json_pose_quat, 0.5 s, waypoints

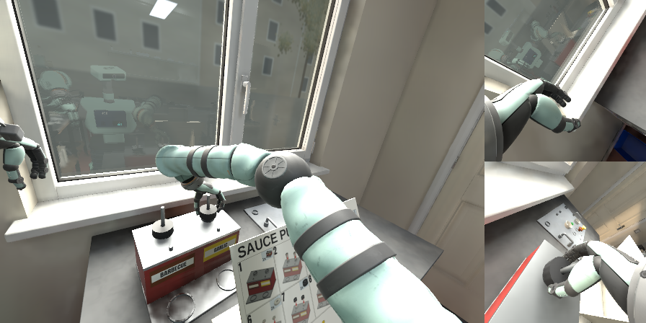R 648 -253 162, 0 0 -100, -9 -100 0, 49, tips 13 9 105, 20 70 105, 6 70 106. L 719 125 296, 0 0 -100, -96 28 0, 34, tips 13 -16 105, 20 -62 105, 5 -63 105. Base. Head -32 10. Camera 191 -49 516, 78 -53 -35, -52 -85 11
{"right": {"position": [0.648, -0.253, 0.162], "rotation": [0.000, 0.999, -0.046, -0.001], "gripper": 0.049, "thumb": [0.013, 0.009, 0.105], "index": [0.020, 0.070, 0.105], "middle": [0.006, 0.070, 0.106]}, "left": {"position": [0.719, 0.125, 0.296], "rotation": [0.000, -0.599, 0.801, -0.001], "gripper": 0.034, "thumb": [0.013, -0.016, 0.105], "index": [0.020, -0.062, 0.105], "middle": [0.005, -0.063, 0.105]}, "base": [0.000, 0.000, 0.000], "head": [-0.563, 0.174]}

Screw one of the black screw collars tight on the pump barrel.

{"right": {"position": [0.648, -0.253, 0.161], "rotation": [0.002, 0.968, 0.253, -0.002], "gripper": 0.063, "thumb": [0.013, 0.001, 0.105], "index": [0.020, 0.077, 0.105], "middle": [0.006, 0.077, 0.105]}, "left": {"index": [0.020, -0.062, 0.106], "middle": [0.005, -0.062, 0.105]}, "head": [-0.562, 0.175]}
